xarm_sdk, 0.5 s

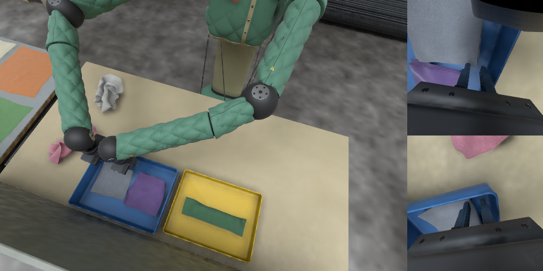R 887 -369 42, 0 0 -100, -100 1 0, 23. L 884 -246 42, 0 0 -100, -100 1 0, 23. Base. Camera 988 84 847, -39 -9 -92, -31 95 4
right.set_servo_cartesian([887.1, -369.3, 42.1, -179.8, 0.0, -90.8])
right.set_gripper_position(180)
left.set_servo_cartesian([884.1, -246.0, 42.3, -179.9, 0.2, -90.5])
left.set_gripper_position(176)
base.move(0.0, 0.0, 0.0)

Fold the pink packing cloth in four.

right.set_servo_cartesian([881.1, -379.6, 118.3, -179.8, 0.0, -89.0])
right.set_gripper_position(219)
left.set_servo_cartesian([877.9, -232.4, 119.0, -179.9, 0.2, -90.5])
left.set_gripper_position(215)
